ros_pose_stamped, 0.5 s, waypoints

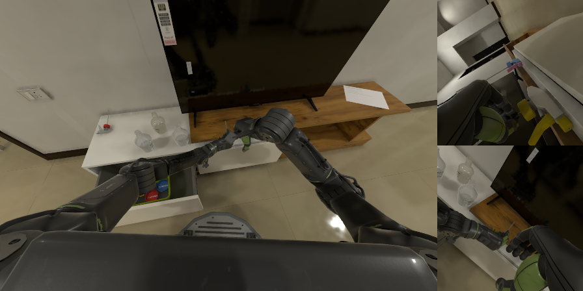R 418 -70 691, 0 0 -100, 94 35 0, 46, tips 15 16 124, 21 77 125, 4 77 126, -13 78 122, -28 80 109. L 615 -27 490, 97 -14 -18, 14 99 -1, 0, tips 16 -40 123, 21 -50 125, 4 -48 124, -13 -47 121, -27 -49 109. Base. Camera 93 2 1140, 57 2 -82, 4 -100 0
right_pose: {position: {x: 0.4182, y: -0.0701, z: 0.6912}, orientation: {x: -0.570, y: -0.821, z: 0.002, w: 0.001}}
right_gripper: {position: 0.0459}
right_thumb: {thumb_x: 0.0147, thumb_y: 0.0165, thumb_z: 0.1245}
right_index: {index_x: 0.0208, index_y: 0.0773, index_z: 0.1252}
right_middle: {middle_x: 0.0038, middle_y: 0.0774, middle_z: 0.1256}
right_ring: {ring_x: -0.0126, ring_y: 0.0778, ring_z: 0.1218}
right_little: {little_x: -0.0275, little_y: 0.0799, little_z: 0.1094}
left_pose: {position: {x: 0.6147, y: -0.0274, z: 0.4898}, orientation: {x: 0.050, y: 0.767, z: -0.048, w: 0.638}}
left_gripper: {position: 0.0000}
left_thumb: {thumb_x: 0.0157, thumb_y: -0.0403, thumb_z: 0.1234}
left_index: {index_x: 0.0209, index_y: -0.0502, index_z: 0.1254}
left_middle: {middle_x: 0.0044, middle_y: -0.0476, middle_z: 0.1242}
left_ring: {ring_x: -0.0127, ring_y: -0.0470, ring_z: 0.1215}
left_little: {little_x: -0.0273, little_y: -0.0491, little_z: 0.1090}
base: {forward: 0.0000, left: 0.0000, turn_left: 0.000}

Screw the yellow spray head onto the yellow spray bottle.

right_pose: {position: {x: 0.4180, y: -0.0698, z: 0.6913}, orientation: {x: -0.570, y: -0.821, z: 0.002, w: 0.001}}
right_gripper: {position: 0.0462}
right_thumb: {thumb_x: 0.0148, thumb_y: 0.0166, thumb_z: 0.1246}
right_index: {index_x: 0.0207, index_y: 0.0774, index_z: 0.1252}
right_middle: {middle_x: 0.0039, middle_y: 0.0770, middle_z: 0.1257}
right_ring: {ring_x: -0.0126, ring_y: 0.0785, ring_z: 0.1217}
right_little: {little_x: -0.0276, little_y: 0.0800, little_z: 0.1092}
left_pose: {position: {x: 0.5686, y: -0.0369, z: 0.5266}, orientation: {x: 0.002, y: 0.787, z: -0.104, w: 0.608}}
left_thumb: {thumb_x: 0.0173, thumb_y: -0.0567, thumb_z: 0.1166}
left_index: {index_x: 0.0198, index_y: -0.0393, index_z: 0.1211}
left_middle: {middle_x: 0.0045, middle_y: -0.0441, middle_z: 0.1224}
left_ring: {ring_x: -0.0122, ring_y: -0.0454, ring_z: 0.1203}
left_little: {little_x: -0.0267, little_y: -0.0481, little_z: 0.1085}
base: {forward: 0.0000, left: 0.0002, turn_left: 0.000}
